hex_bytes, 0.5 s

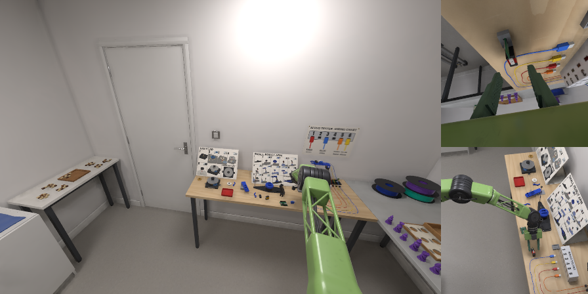R 722 904 980, 56 82 -10, 18 0 98, 50. Base. Camera 970, 0 42 91, 100 0 0

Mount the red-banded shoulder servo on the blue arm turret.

8D47FF9317E97E37E6BE6800800800
